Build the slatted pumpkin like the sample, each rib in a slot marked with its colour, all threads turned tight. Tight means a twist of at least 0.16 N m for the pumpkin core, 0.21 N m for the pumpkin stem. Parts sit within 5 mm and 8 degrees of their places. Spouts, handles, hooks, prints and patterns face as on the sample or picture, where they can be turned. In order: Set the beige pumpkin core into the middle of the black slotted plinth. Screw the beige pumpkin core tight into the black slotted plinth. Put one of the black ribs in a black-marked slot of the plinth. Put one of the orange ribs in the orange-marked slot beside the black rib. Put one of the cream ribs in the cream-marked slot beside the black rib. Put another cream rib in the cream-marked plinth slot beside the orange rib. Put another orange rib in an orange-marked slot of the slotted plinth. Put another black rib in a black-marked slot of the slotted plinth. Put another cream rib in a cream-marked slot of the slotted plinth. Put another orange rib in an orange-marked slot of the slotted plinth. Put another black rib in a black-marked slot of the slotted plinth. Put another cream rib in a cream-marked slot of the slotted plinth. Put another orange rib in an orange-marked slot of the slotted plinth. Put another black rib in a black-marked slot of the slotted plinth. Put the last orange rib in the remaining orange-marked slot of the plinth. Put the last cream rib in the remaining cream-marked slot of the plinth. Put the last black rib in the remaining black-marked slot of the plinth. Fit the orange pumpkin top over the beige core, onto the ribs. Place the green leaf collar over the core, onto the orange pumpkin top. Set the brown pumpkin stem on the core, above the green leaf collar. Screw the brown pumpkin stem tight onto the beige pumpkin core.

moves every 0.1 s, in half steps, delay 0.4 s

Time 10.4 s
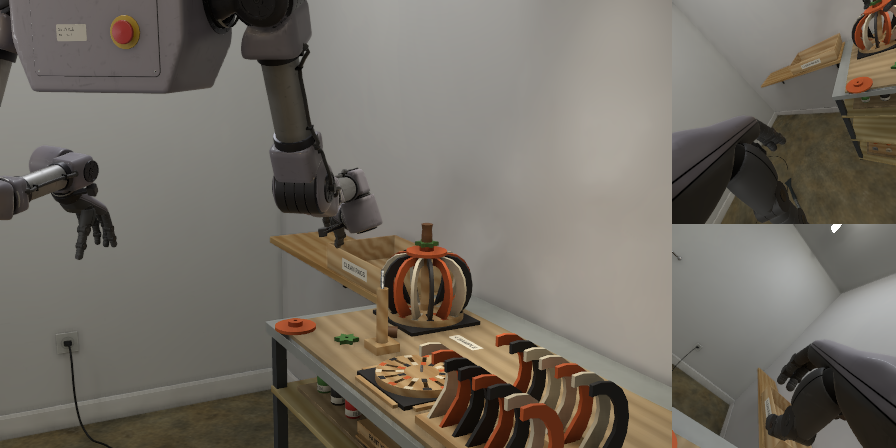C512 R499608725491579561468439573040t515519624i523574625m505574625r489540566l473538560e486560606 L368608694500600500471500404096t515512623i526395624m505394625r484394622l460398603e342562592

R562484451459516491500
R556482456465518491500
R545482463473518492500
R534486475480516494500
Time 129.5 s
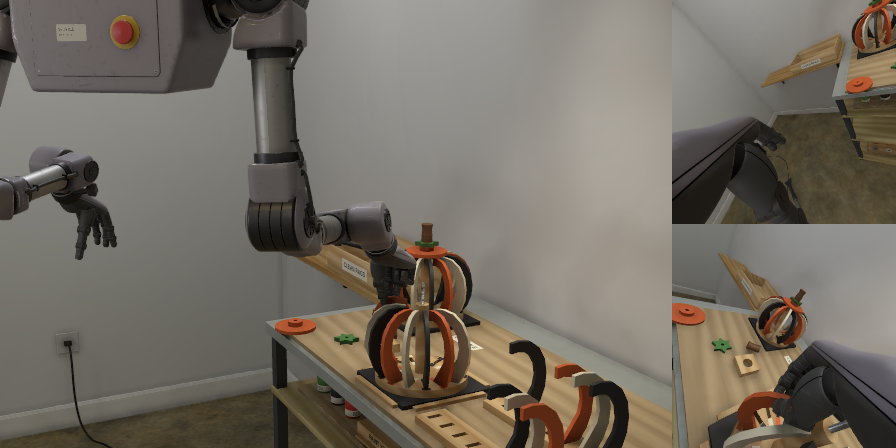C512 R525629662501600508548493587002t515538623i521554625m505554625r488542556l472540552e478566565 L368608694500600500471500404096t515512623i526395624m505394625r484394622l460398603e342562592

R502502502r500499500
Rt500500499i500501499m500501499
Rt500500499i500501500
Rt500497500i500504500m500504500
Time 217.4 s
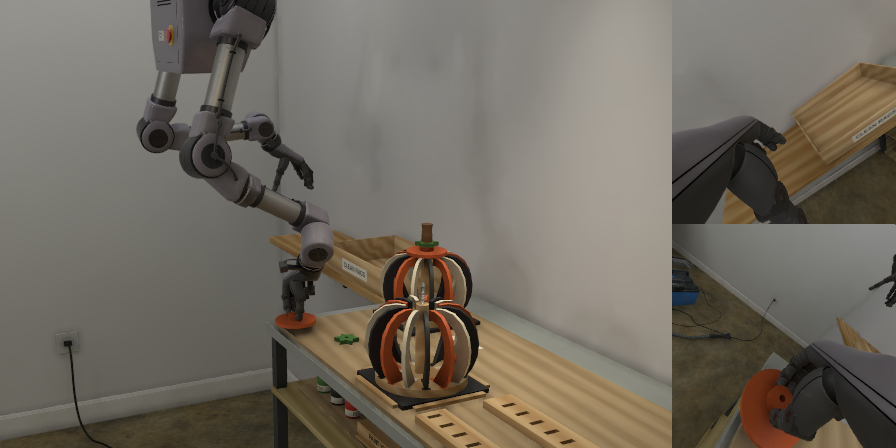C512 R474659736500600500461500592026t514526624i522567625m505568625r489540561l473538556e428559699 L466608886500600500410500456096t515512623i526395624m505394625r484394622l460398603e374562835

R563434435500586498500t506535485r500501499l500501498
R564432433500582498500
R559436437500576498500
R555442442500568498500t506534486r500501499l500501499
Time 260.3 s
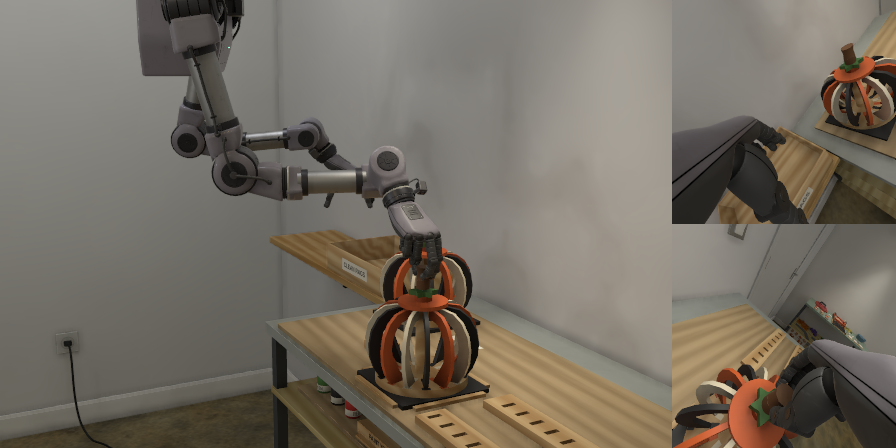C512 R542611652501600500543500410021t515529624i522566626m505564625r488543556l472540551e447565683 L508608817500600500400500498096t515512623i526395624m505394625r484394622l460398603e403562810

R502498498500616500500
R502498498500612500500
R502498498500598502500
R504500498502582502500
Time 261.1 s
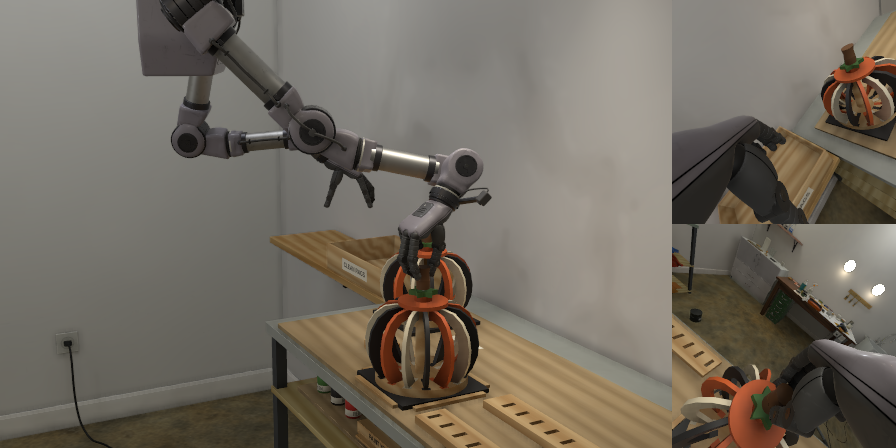C512 R542611652500600499411499455021t515529624i522566626m505564625r488543556l472540551e487544681 L508608818500600500400500498096t515512623i526395624m505394625r484394622l460398603e403562810

hold
hold
R500500498500482500500t502510497m500496499
R500502498500460500500t501505499i500497499m500498500
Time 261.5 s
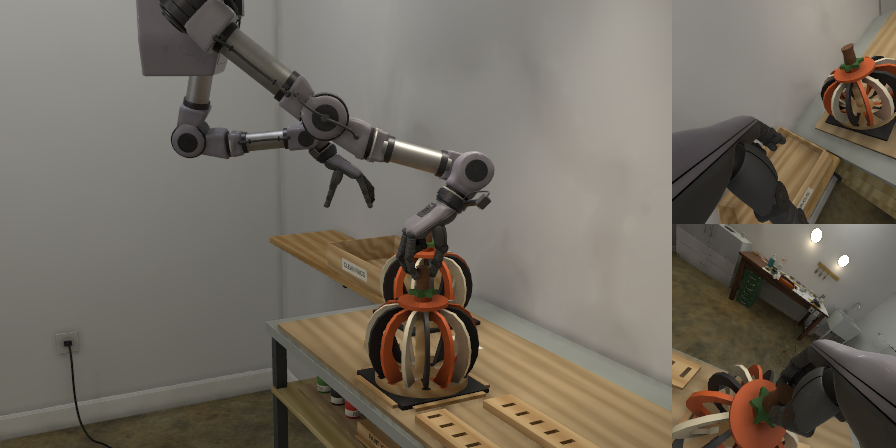C512 R542611652500600499403500477021t515529624i522566626m505564625r488543556l472540551e494537678 L508608818500600500400500498096t515512623i526395624m505394625r484394622l460398603e403562810

R500502500500436500500t499500500i500501500m500501500
R500500498500418500500t500499500
R500500500498398502500t500499500i500501500m500500499
R498500500498390502500t500499500i500501500m500500499
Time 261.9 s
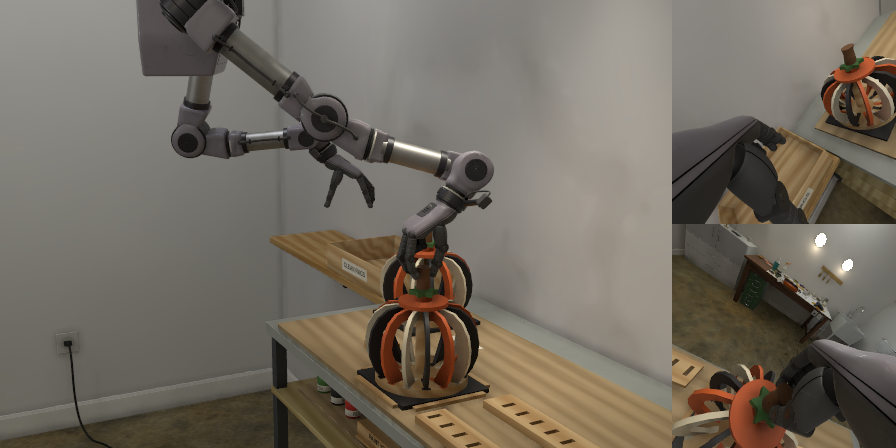C512 R542611652500600500405500469021t515529624i522566626m505564625r488543556l472540551e493537678 L508608817500600500400500498096t515512623i526395624m505394625r484394622l460398603e403562810

R498500502498384500500t500499500i500502500m500501500
R498500500500384500500t500495500i500505500m500505500r500499502l500499501
R500502502498382500500t500495499i500503499r500499505l500499504
R500502502498382498500t500496500i500502500r500499505l501498505
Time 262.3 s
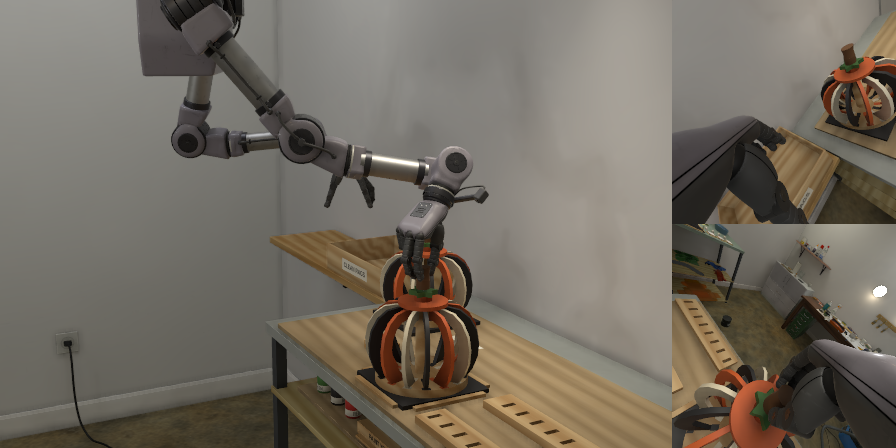C512 R542611651499600499439499421025t515527625i522568626m505566625r488543556l472540551e481548683 L508608817500600500400500498096t515512623i526395624m505394625r484394622l460398603e403562810

R500500502500384498500t500499500r500499505l501498506
R500500500500386498500r500499505l500499504
R500500500500384498500r500499505l500500503
R498500500500384498500l500500502
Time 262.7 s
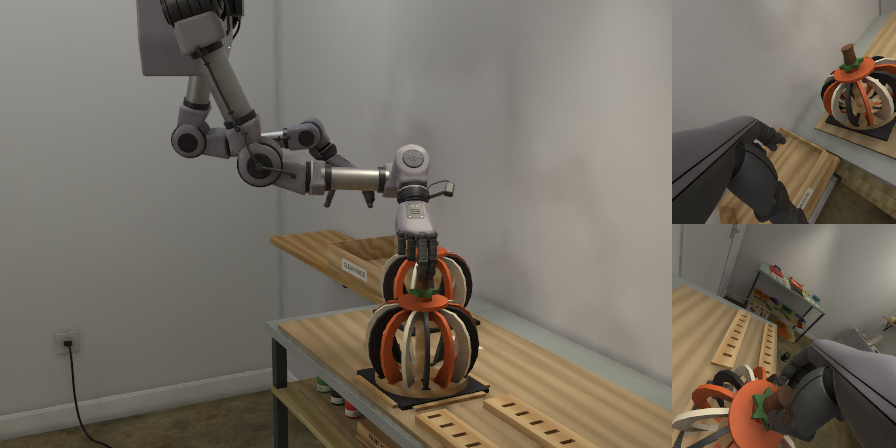C512 R542611652499600499516499401033t515523624i523571625m505570625r488542559l473539553e460561686 L508608817500600500400500498096t515512623i526395624m505394625r484394622l460398603e403562810

R498498498500382498500
R500498498502382498500
R500498498502384500500
R502498498502386500500
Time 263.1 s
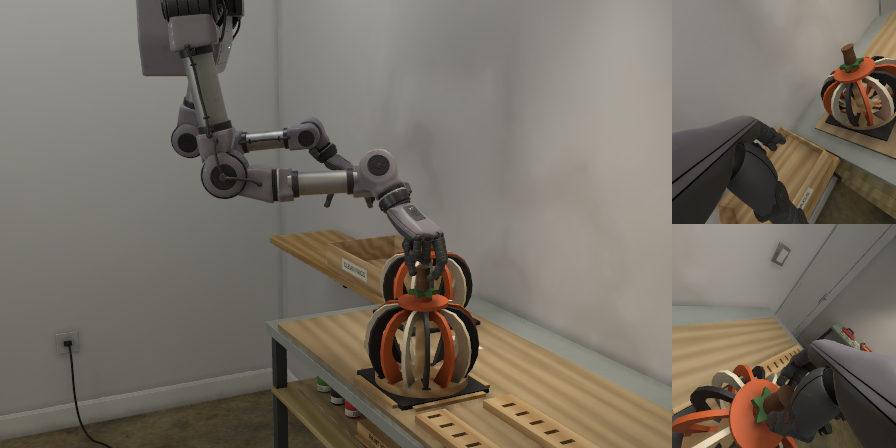C512 R542611652500600499582499443034t515522624i523572626m505571625r489540565l473538558e442566679 L508608818500600500400500498096t515512623i526395624m505394625r484394622l460398603e403562810

R502498500502384500500
R502498500504382498500
R502498500504384500500
R502498500504382500500
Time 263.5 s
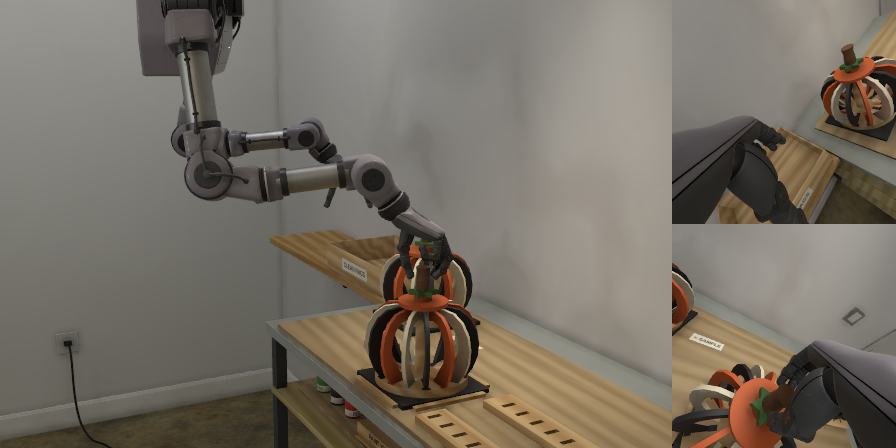C512 R542611652501600499598500521034t515523624i523571626m505571625r489540566l473538559e438564659 L508608817500600500400500498096t515512623i526395624m505394625r484394622l460398603e403562810

R502496502502384502500
R500496502502386502500
R502498502502384502500
R502500500500386502500t500502500i500496500m500499500
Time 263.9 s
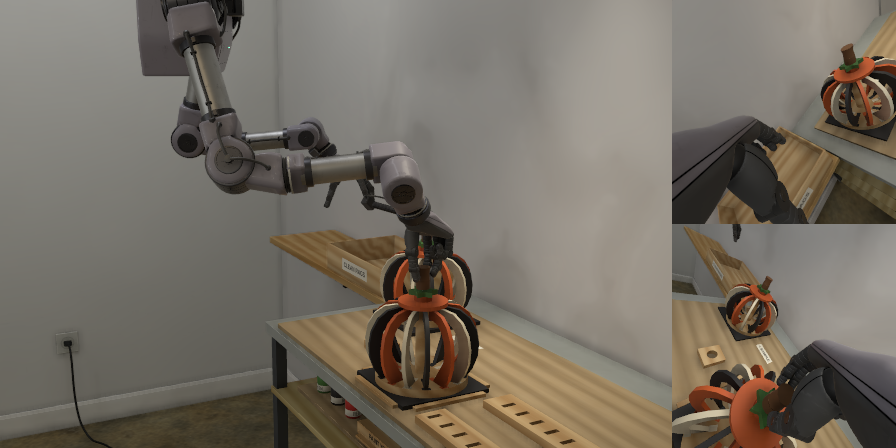C512 R542611651501600500552500586034t515523624i523571626m505571625r489540566l473538559e450557645 L508608817500600500400500498096t515512623i526395624m505394625r484394622l460398603e403562810

R502496502500390502500t500505500i499493500m500495500
R502494502498404502500t500505500
R500496502498422502500t500505500i499493499m500495500
R500498500498442502500t500505500i500498499m500495500
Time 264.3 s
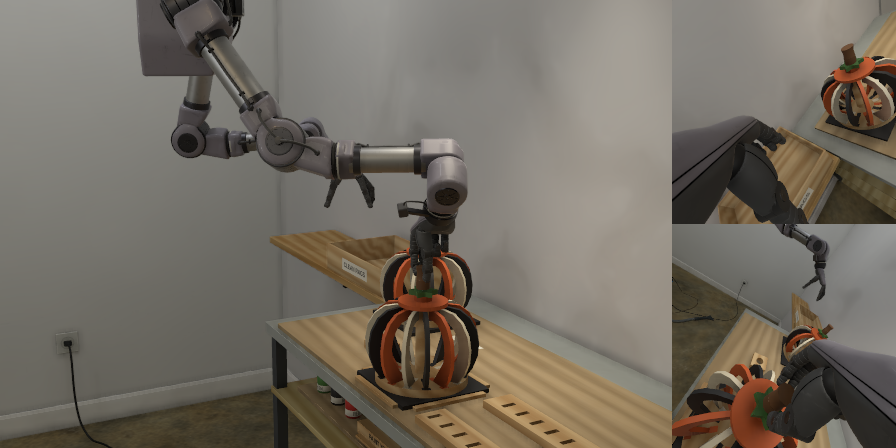C512 R542611651501600501475499597034t515523624i523571626m505571625r489540566l473538559e474548651 L508608817500600500400500498096t515512623i526395624m505394625r484394622l460398603e403562810

R500500500498468502500m500495500
Rt500501499i500496499m500499499
Rt500505498i499493498m500497498r500500499l500500499
Rt501508498i499492499m500497498r500500497l500500497
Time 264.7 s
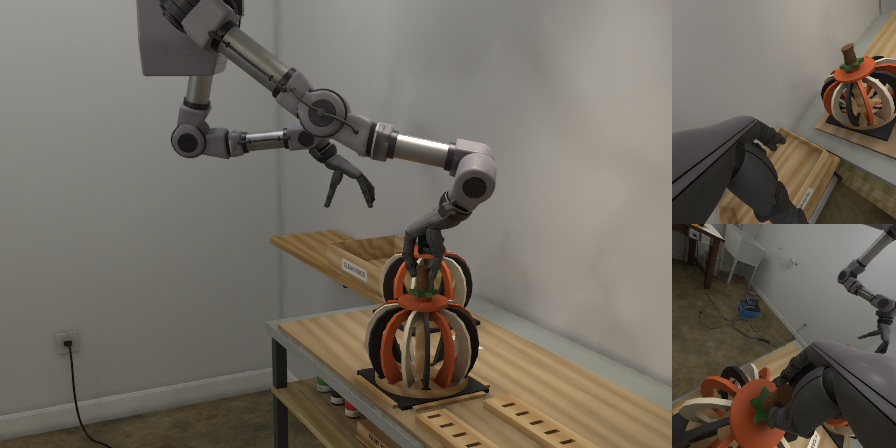C512 R542611651500600501423500564024t515528625i522566626m505566625r489540566l473538559e494534663 L508608818500600500400500498096t515512623i526395624m505394625r484394622l460398603e403562810

Ri499494499
Rr500500497
R502498500r500500497l500500498
R504498500l500500498
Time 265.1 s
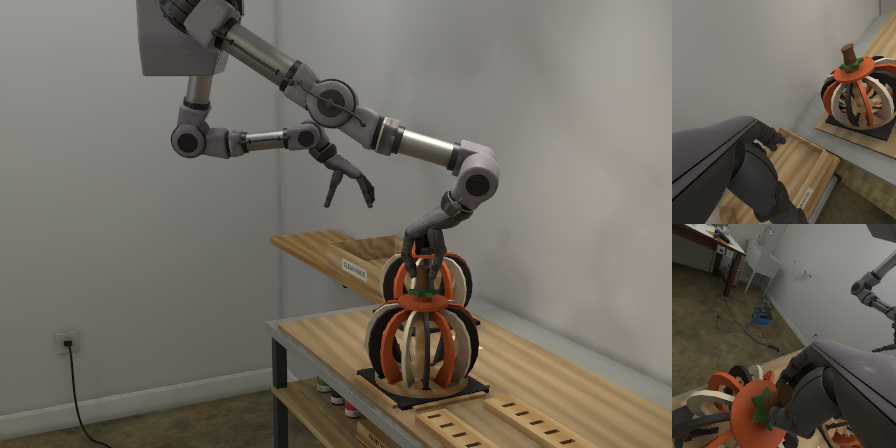C512 R542611651500600500418500557022t515528624i522565625m505565625r489540565l473538559e498530666 L508608817500600500400500498096t515512623i526395624m505394625r484394622l460398603e403562810

Rr500500497l500500498
Ri499493498m500496499r500501497l500500498
R502498500500500498500t500508498l500501498
Rt500510497i499492497m500495498r500501498l500501498
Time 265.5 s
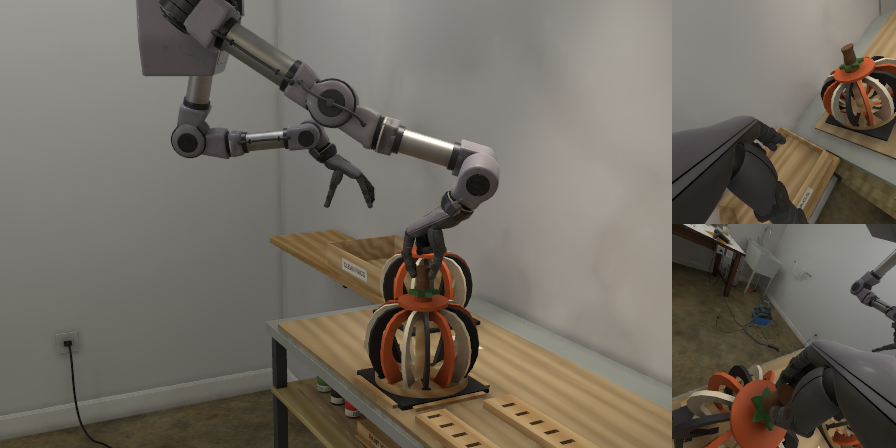C512 R542611651499600500418500557021t515529624i522565626m505565625r489540561l473538556e498529666 L508608817500600500400500498096t515512623i526395624m505394625r484394622l460398603e403562810

R502498498500510500500r500501498l500501498
R502496500500526500500i499492498
R502496500502550500500t501510497r500501498l500501499
R498498502502572500500r500501499
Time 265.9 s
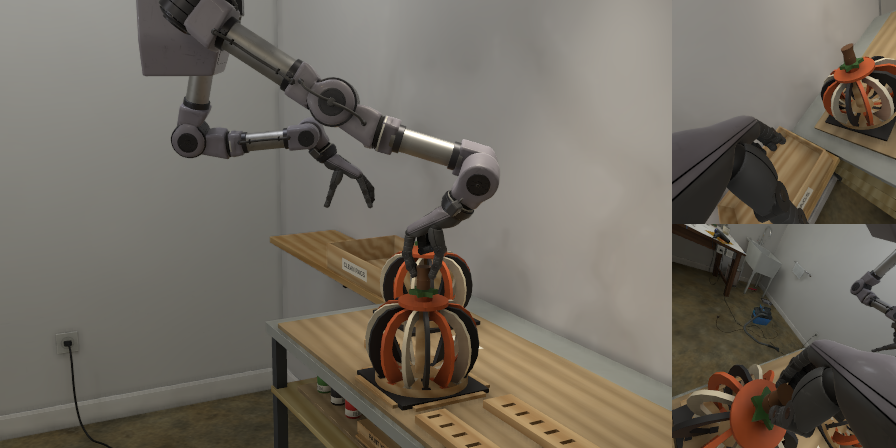C512 R542611651500600500418500557021t515529624i522566626m505565625r488541558l473538553e498529666 L508608817500600500400500498096t515512623i526395624m505394625r484394622l460398603e403562810

R502496500502590500500
R500498502502604500500
R500498500502614498500
R500498500502618498500
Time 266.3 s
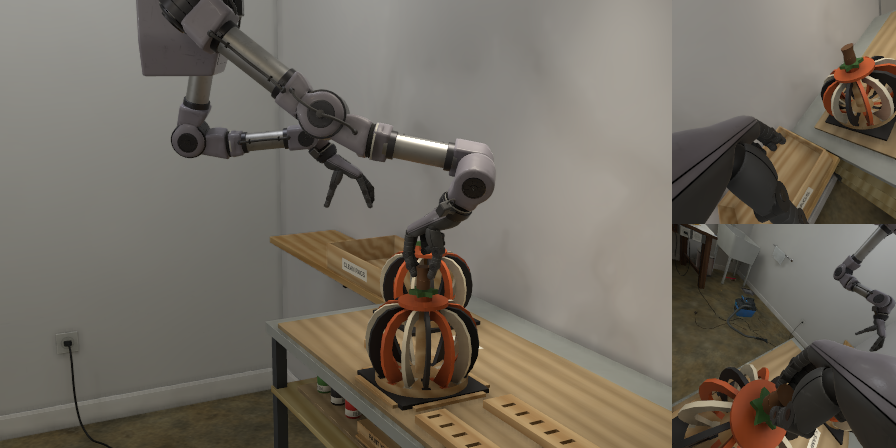C512 R542611651499600500434500575021t514529624i522565626m505565625r488542556l473539552e493535662 L508608818500600500400500498096t515512623i526395624m505394625r484394622l460398603e403562810

R500498500502614498500
R502496500502616496500
R502496500500618496500
R502498500500616498500
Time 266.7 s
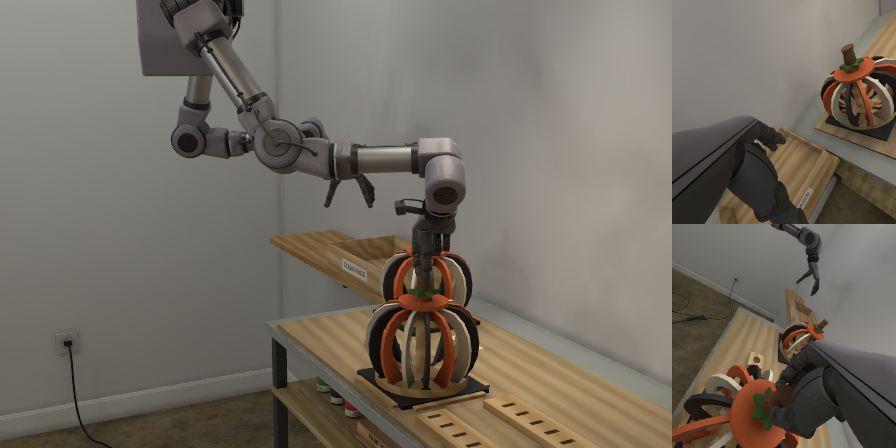C512 R542611651499600500502500600021t515529624i522565626m505565625r488543556l472539551e473549651 L508608817500600500400500498096t515512623i526395624m505394625r484394622l460398603e403562810

R502498500500614498500
R502498500500614498500
R502498502500618498500
R504498502498616500500t502512497m500497499l500501499
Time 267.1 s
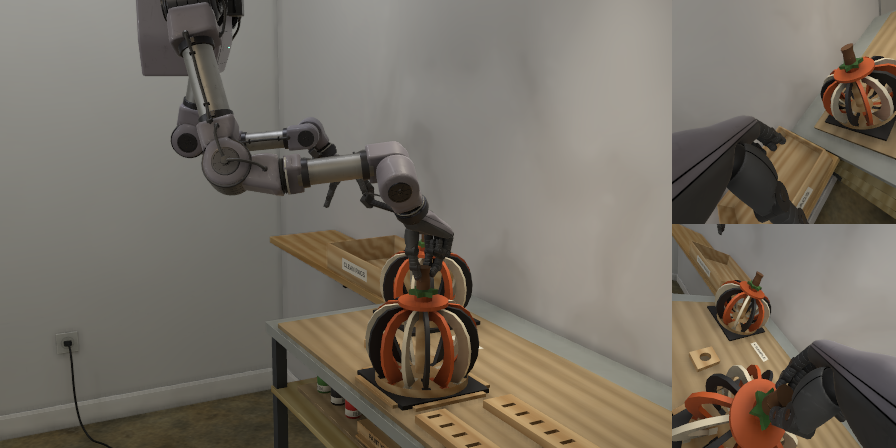C512 R542611652500600500574500567021t515528624i522565626m505564625r488543556l472539551e449558646 L508608818500600500400500498096t515512623i526395624m505394625r484394622l460398603e403562810

R504498502498616500500
R504498502498616500500
R504498502498618502500
R504498500498616502500
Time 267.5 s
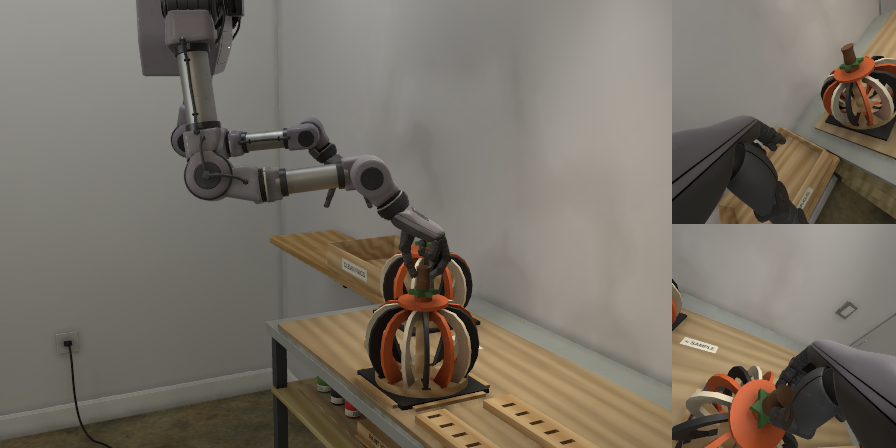C512 R542611652501600501600499492021t514528624i522564626m505564624r488543556l472539551e437564660 L508608817500600500400500498096t515512623i526395624m505394625r484394622l460398603e403562810

R502498500498616502500
R502498500498614502500
R502498500500618504500t504512497
R502498500500616504500
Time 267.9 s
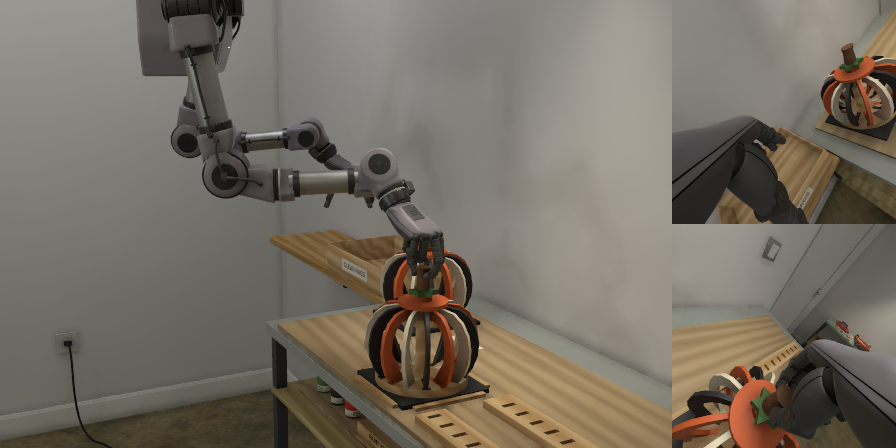C512 R542611652501600500563499422021t514528624i522564626m505564625r488543556l472540550e443566680 L508608817500600500400500498096t515512623i526395624m505394625r484394622l460398603e403562810

R502498500500616502500
R502498500500618502500
R502498500502612502500
R502498500502604502500
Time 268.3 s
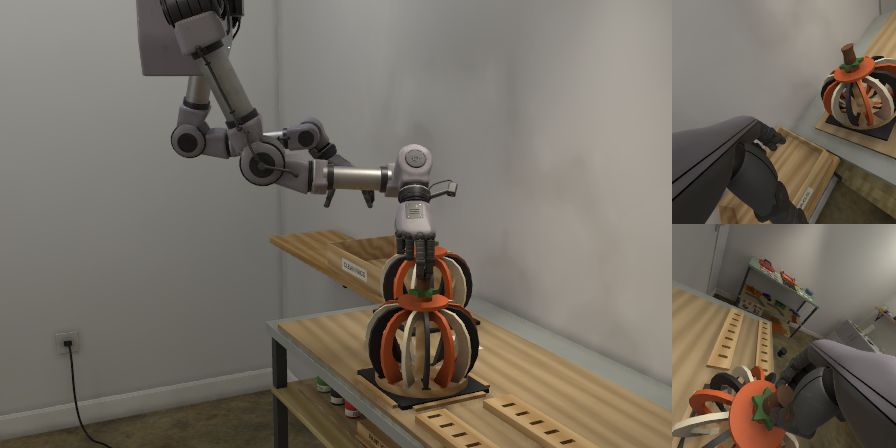C512 R542611652501600499488499401021t514528624i522564626m505564625r488543556l472540550e461560686 L508608817500600500400500498096t515512623i526395624m505394625r484394622l460398603e403562810

R502498500504586502500
R500500502504566502500t502510498m500493498
R500500502504542502500
hold
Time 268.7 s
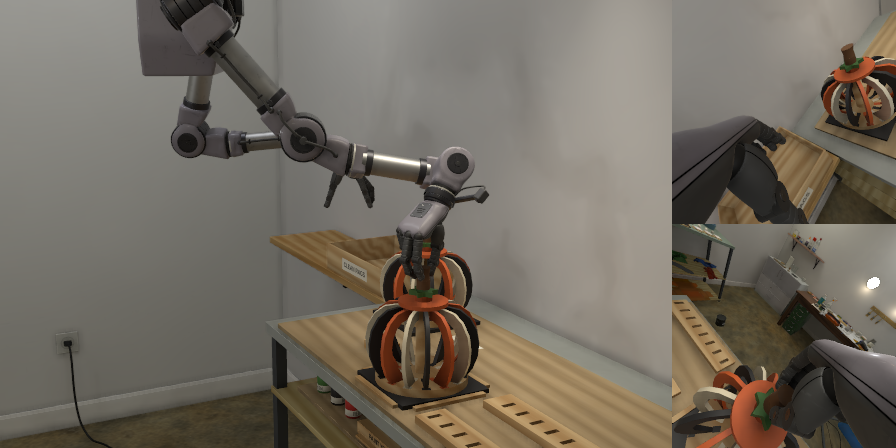C512 R543611651501600498420500440021t516529624i522564626m505566625r488543556l472540550e482548683 L508608817500600500400500498096t515512623i526395624m505394625r484394622l460398603e403562810

R500500504502506502500
hold
hold
hold
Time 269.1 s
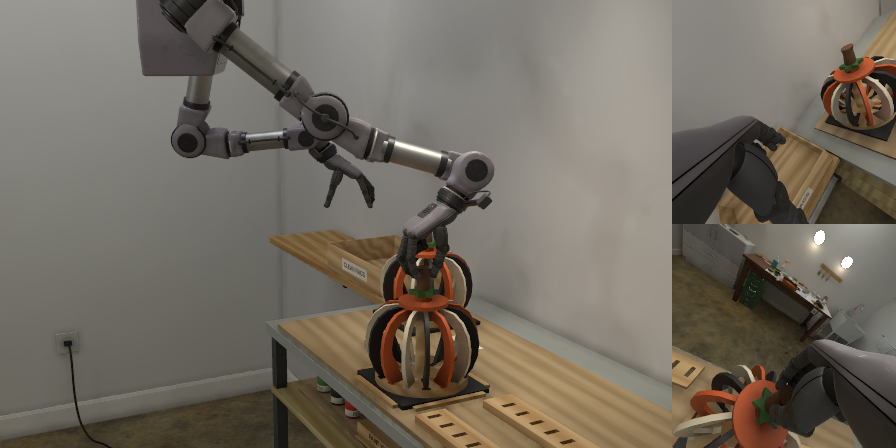C512 R543611651501600499403500476020t516530624i522564626m505567625r488543556l472540550e494537678 L508608817500600500400500498096t515512623i526395624m505394625r484394622l460398603e403562810

Rt501509498
hold
hold
R500500504502480502500t500504499i500496499m500496499
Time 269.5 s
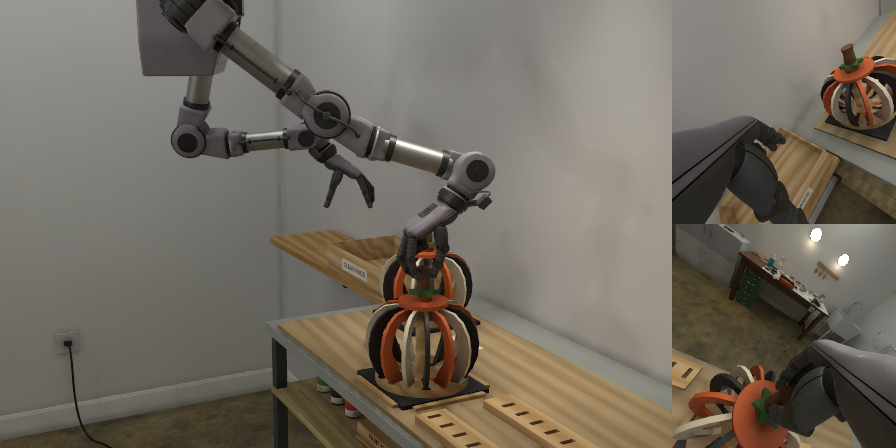C512 R543611651500600499403500478020t516530624i522564626m505567625r488543556l472540550e495535677 L508608817500600500400500498096t515512623i526395624m505394625r484394622l460398603e403562810

R500502504502460502500t501500500i500499500m500499500
R500502506502436502500t500499500i500501500m500501500
R498500504500418502500
R498500506500400502500t499499500i500501500m500501500
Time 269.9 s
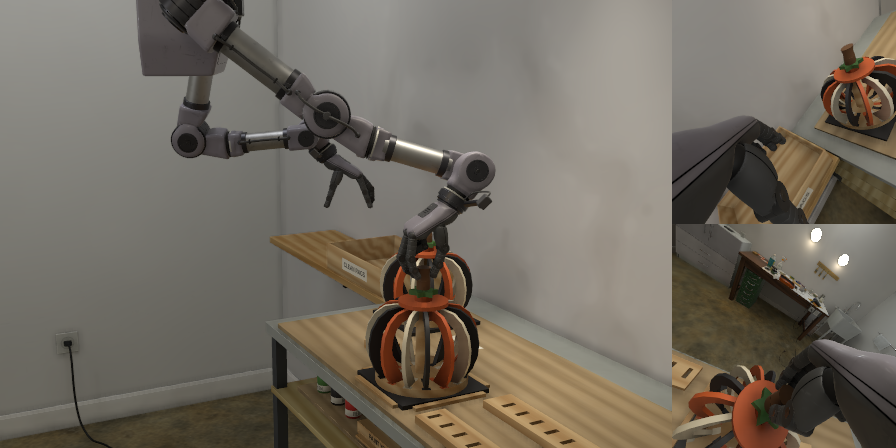C512 R543611651500600499403500477020t516530624i522565626m505567625r488543556l472540550e495535677 L508608817500600500400500498096t515512623i526395624m505394625r484394622l460398603e403562810

R496500504500388504500t500498500i500501500
R496500504500386504500t500494500i500505500m500505500
R496500502498386502500t499495500i501505499m500505499r500498505l500499504
R498502502498384500500t499496500m500503499r500497506
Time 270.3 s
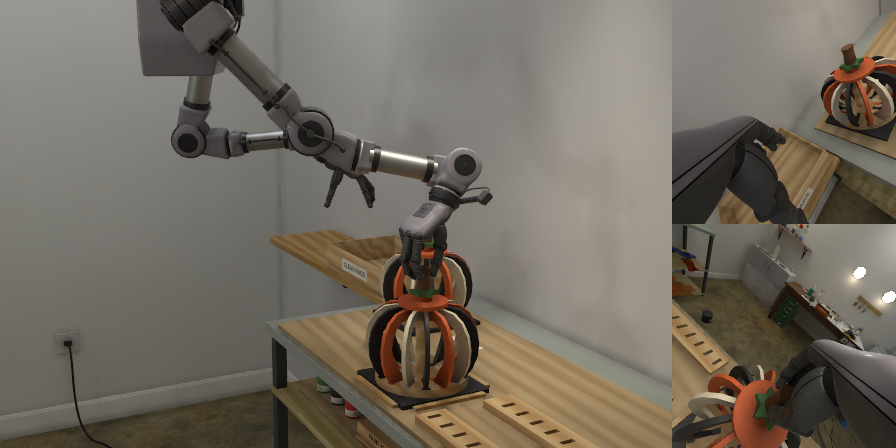C512 R543611651501600499424500435024t516529624i522566626m505569626r488543556l472540550e486544682 L508608817500600500400500498096t515512623i526395624m505394625r484394622l460398603e403562810

R496502502498384502500i500501500m500499500r500497507l500499504
R496502502498384502500r500499506l500499504
R498502502500386500500l500499504
R498502500500382500500m500499500l500499504
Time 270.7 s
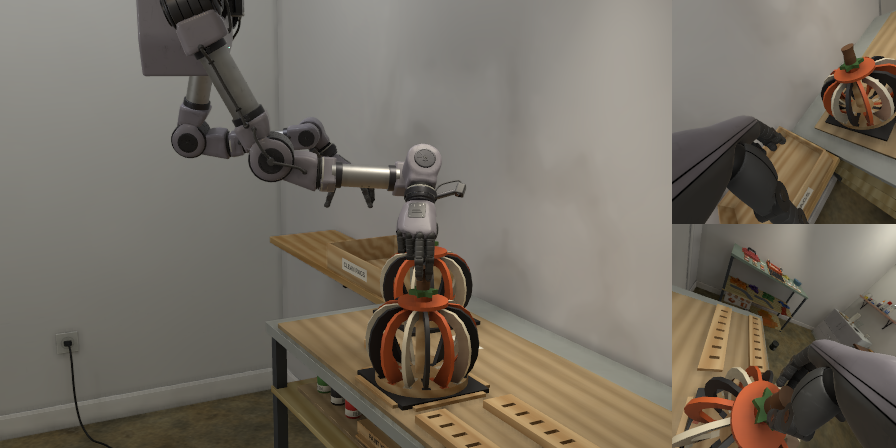C512 R543611652501600499494499400033t516524624i523571625m505573625r488542558l472540552e465558686 L508608818500600500400500498096t515512623i526395624m505394625r484394622l460398603e403562810

R498502498500384500500r500500501
R498502498500382502500
R498502500500382502500
R498502498500382500500
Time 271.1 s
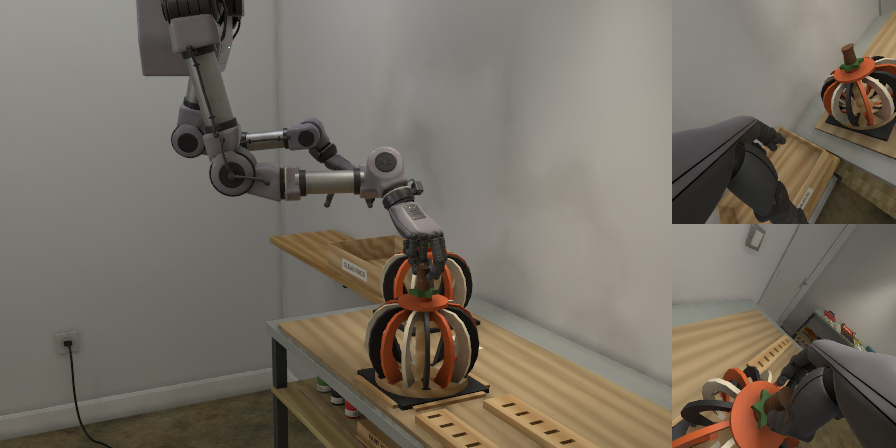C512 R543611652501600499567499426033t516523624i523571626m505571626r489540565l473538557e446565682 L508608818500600500400500498096t515512623i526395624m505394625r484394622l460398603e403562810

R498502498502386500500
R498500498502386500500
R500500498502382500500
R500500498502380502500
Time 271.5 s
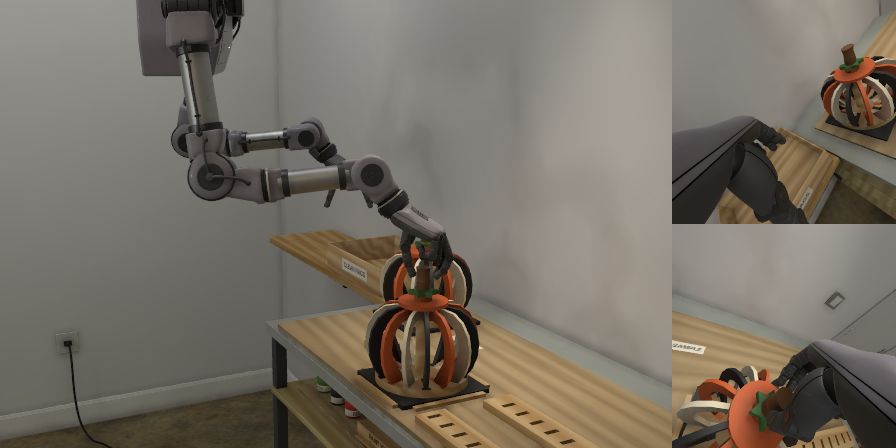C512 R543611652501600499600499499033t515523624i523571626m505571625r489540566l473538559e438565666 L508608817500600500400500498096t515512623i526395624m505394625r484394622l460398603e403562810

R500500500502380502500
R500498502502382502500
R498498504502382502500
R500498502502380504500
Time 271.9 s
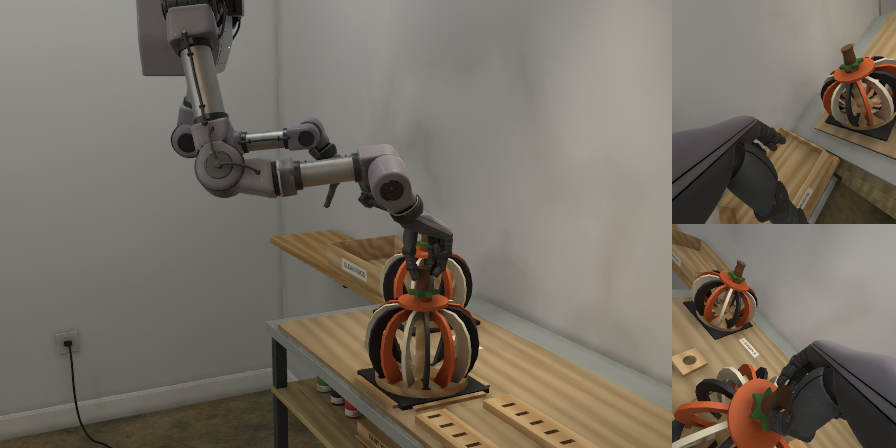C512 R542611652502600500571499570033t515523624i523571626m505571625r489540566l473538559e445559648 L508608817500600500400500498096t515512623i526395624m505394625r484394622l460398603e403562810

R500498500502384504500t500502500i500497500m500498500
R500496502500392502500t500505500i499494500m500495500
R498496504500404502500i499494500m500495500
R498498502498422502500t499505500i500498500m500495500
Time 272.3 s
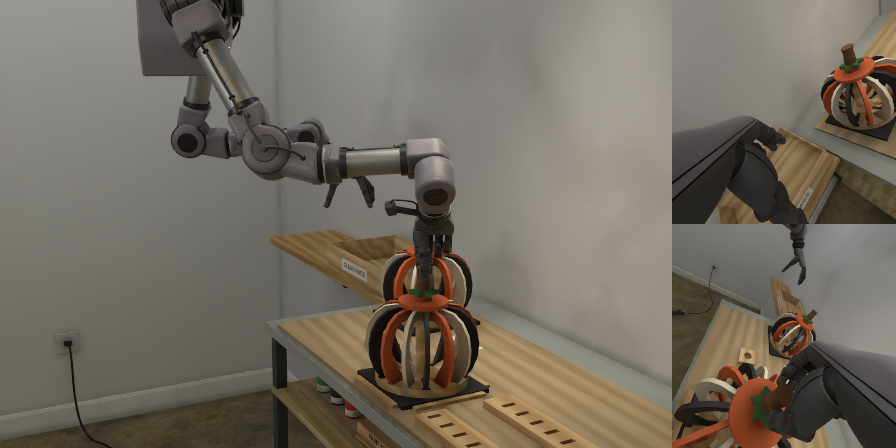C512 R542611652501600500497500600033t515523624i523571626m505571625r489540566l473538559e467551648 L508608817500600500400500498096t515512623i526395624m505394625r484394622l460398603e403562810

R500496500498442502500t499504500i500500499m500495500
R500496500500468502500t500504500m500494500
Rt500504500m500500499
Rt500502499i500496499m500498498
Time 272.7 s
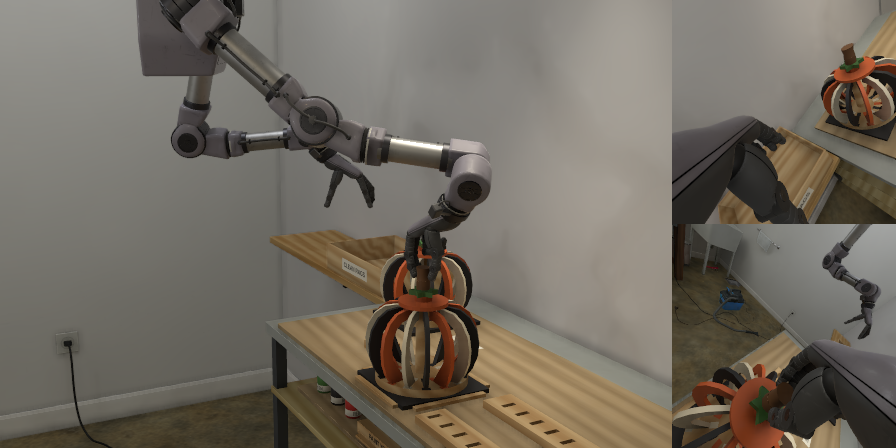C512 R542611651501600500433500574025t516527624i522568626m505566625r489540566l473538559e490538660 L508608818500600500400500498096t515512623i526395624m505394625r484394622l460398603e403562810

Rt500506498i499493499m500495497r500501499l500500499
R498500500500502502500t501510497i499491499m500492498r500500497l500500497
R498498500500518502500t501508498i500495499m500495499
R500498500500536500500r500500497
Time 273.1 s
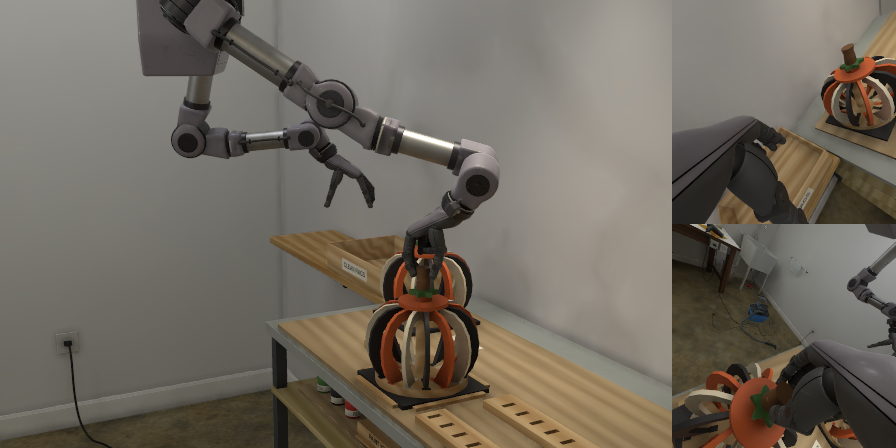C512 R543611652501600500420500560023t515530625i522569625m505565626r489540566l473538559e498530665 L508608818500600500400500498096t515512623i526395624m505394625r484394622l460398603e403562810

R498498500500560500500i500495499r500500497l500500498
R498498500502582500500t502510497m500495498l500500498
R496498500502598500500t502511497i500494499r500500497l500500498
R496500500502610500500r500501497l500501498
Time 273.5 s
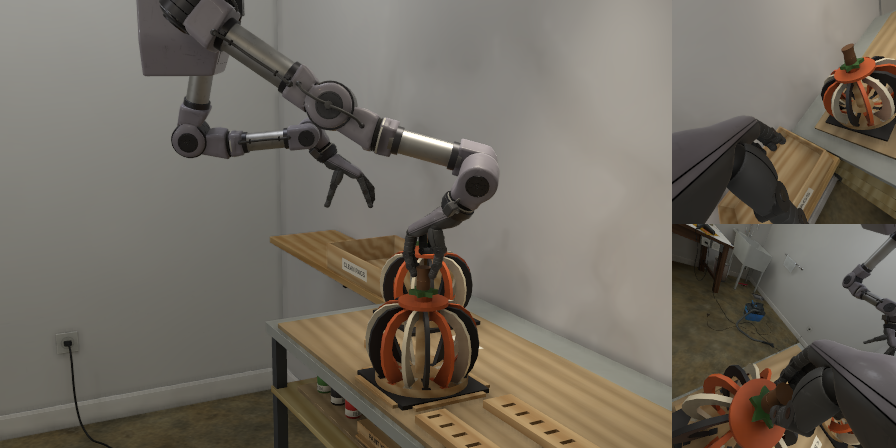C512 R543611652500600500425500566021t514530624i522567626m505564626r489540563l473538556e497531664 L508608818500600500400500498096t515512623i526395624m505394625r484394622l460398603e403562810

R498500502504616500500t503512497l500501498
R498500502504616498500r500501498l500501498
R498500502502614496500r500501498l500501498
R498498504502616496500
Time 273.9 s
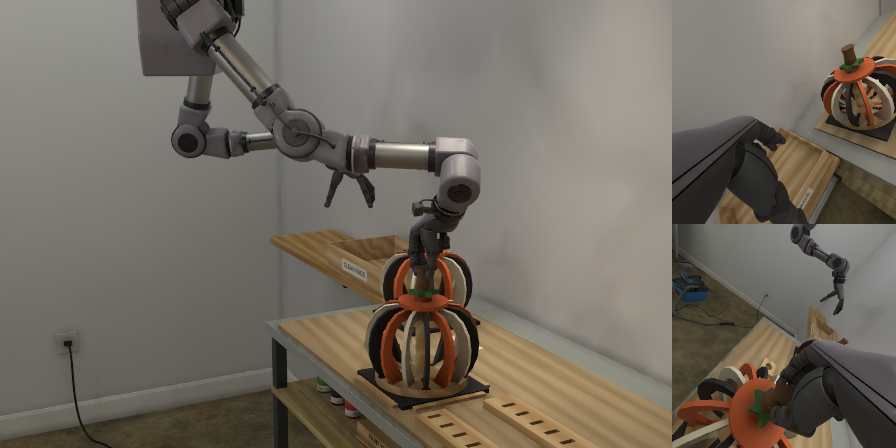C512 R543611652500600499474500597020t514530624i522567626m505563625r489540560l473538554e482544655 L508608817500600500400500498096t515512623i526395624m505394625r484394622l460398603e403562810

R498498504502616498500
R500500506502616498500r500501499l500501499
R500500506500616498500
R501500508500616498500
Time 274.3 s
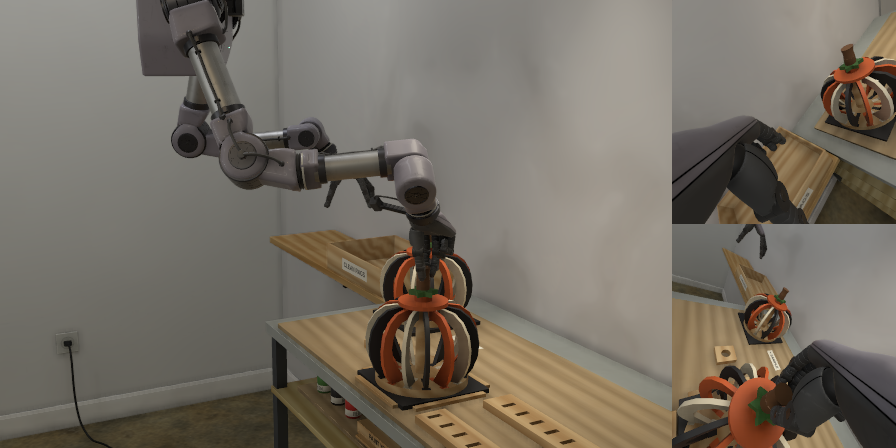C512 R542611651500600500552500585020t514530624i522567626m505563625r488542557l472539552e457555646 L508608817500600500400500498096t515512623i526395624m505394625r484394622l460398603e403562810

R503500508500616498500
R503500508498618498500
R504500506498616498500
R504500506498614498500t505512497m500497499
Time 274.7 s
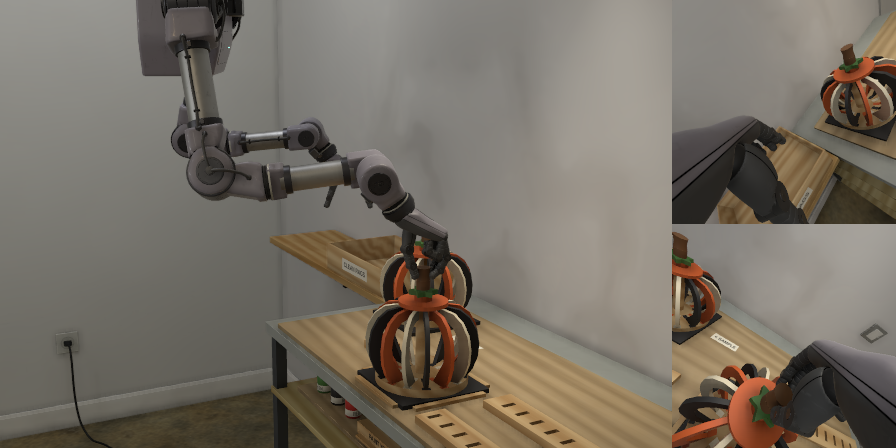C512 R542611651500600500598500522020t514530624i522567626m505563625r488543556l472540551e440562653 L508608817500600500400500498096t515512623i526395624m505394625r484394622l460398603e403562810

R504500504498618498500
R506500504498614500500
R506500502498618500500
R506498500500616500500
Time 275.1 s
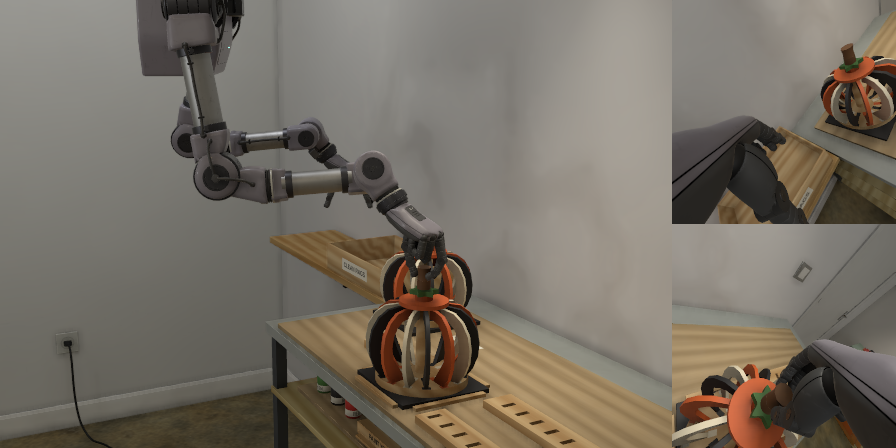C512 R542611651501600500583499444020t513530624i522566626m505562625r488543556l472541551e439566674 L508608817500600500400500498096t515512623i526395624m505394625r484394622l460398603e403562810

R506498500500614500500
R506498498500616500500
R506498498498616502500
R504498496500614502500
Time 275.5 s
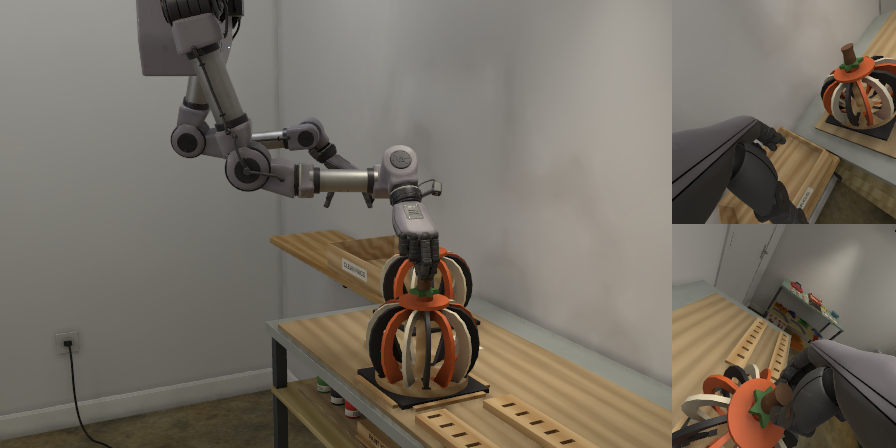C512 R542611652500600499517499401020t514529624i522566626m505562625r488543556l472541551e454563685 L508608818500600500400500498096t515512623i526395624m505394625r484394622l460398603e403562810

R506498498500608500500
R504498496500598498500
R504500496500578500500
R504500496502554500500
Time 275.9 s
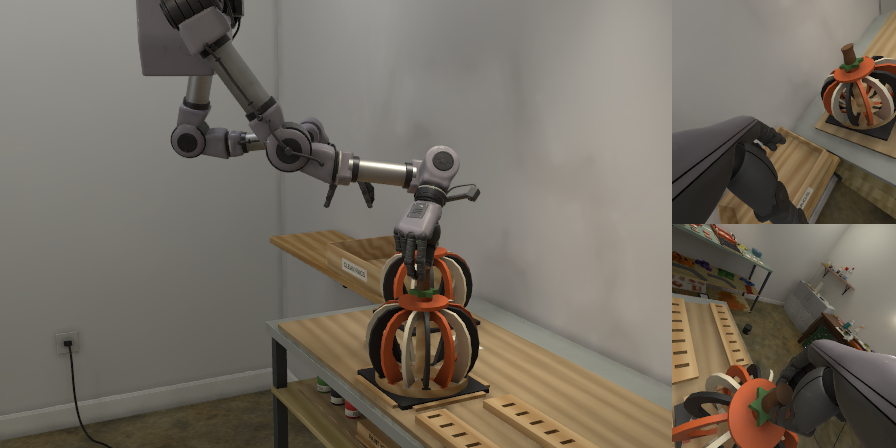C512 R542611652500600499441499419020t514530624i522567626m505563625r488543556l472541551e475553685 L508608818500600500400500498096t515512623i526395624m505394625r484394622l460398603e403562810

R502500496502530500500
hold
hold
hold
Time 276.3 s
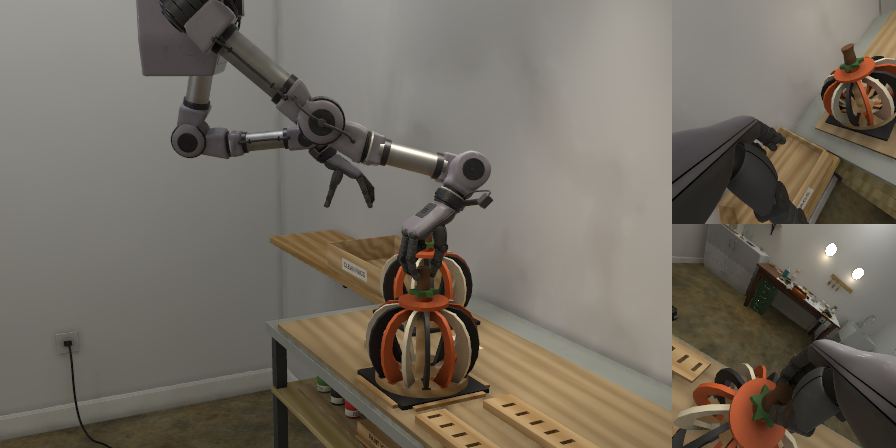C512 R543611652500600499405499469020t515531624i522568626m505564625r488543556l472541551e492539680 L508608818500600500400500498096t515512623i526395624m505394625r484394622l460398603e403562810

hold
hold
hold
R500500498500482500500t502506498i500496499m500498499
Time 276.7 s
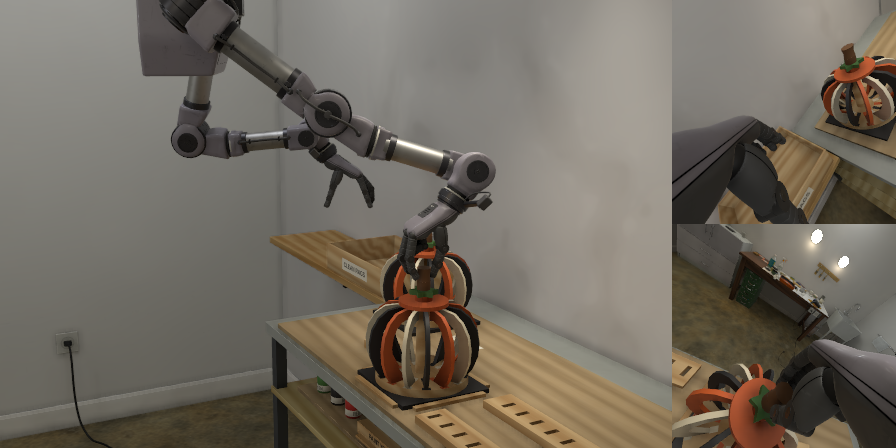C512 R543611652500600500403499477020t515531624i522568626m505564625r488543556l472541551e495535678 L508608818500600500400500498096t515512623i526395624m505394625r484394622l460398603e403562810

R500502498500460500500t500501500i500499500m500499500
R498502500500432500500t500499500i500501500m500501500
R500500498498412500500m500501500
R500500498498394500500t500499500i500502500m500500499
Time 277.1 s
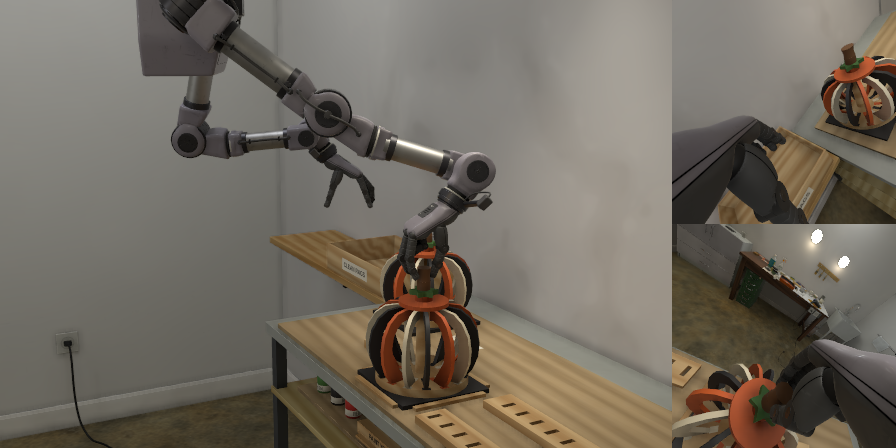C512 R543611652500600500403500476020t515531624i522568626m505564625r488543556l472541551e495535678 L508608818500600500400500498096t515512623i526395624m505394625r484394622l460398603e403562810

R498500500498382500500m500500499
R498500502498376500500t499495500i500505500m500504500r500500501
R498500502498374500500t499494500i500503500m500505500r500498505l500499504
R498502502498376500500t500494500i500501500m500504500r500497506
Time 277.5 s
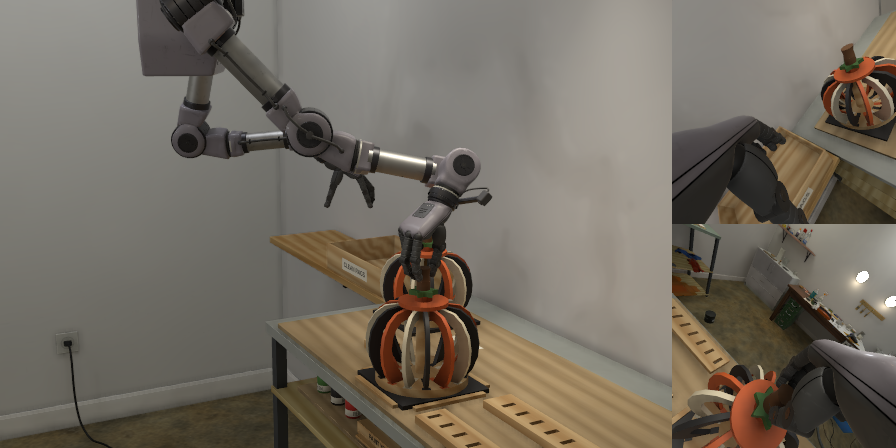C512 R543611652500600499427499432025t515528625i522569626m505567626r488543556l472541551e486545682 L508608817500600500400500498096t515512623i526395624m505394625r484394622l460398603e403562810

R500502500500376500500t500498500r500497507l500499504
R500502500500376498500r500499506l500499504
R500500500500376498500l500499504
R498500500500376498500i500499500m500499500l500499504
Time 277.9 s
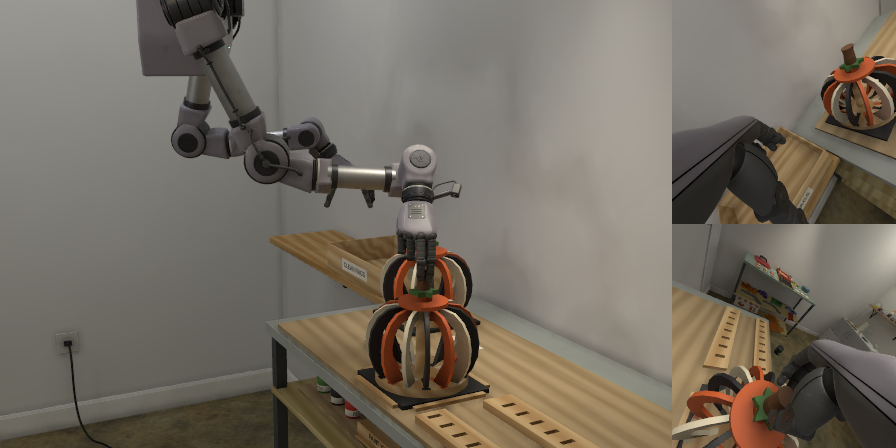C512 R543611652500600499504499400033t515523625i523573626m505571626r488541558l472540552e463559686 L508608818500600500400500498096t515512623i526395624m505394625r484394622l460398603e403562810

R500500500502378498500t500503500i500496500m500498500l500499503
R500498498502384500500t500506500i499493500m500495500r500500501
R500496498502398500500i499493500m500495500
R500498500504418500500t500505500i499493500m500495500
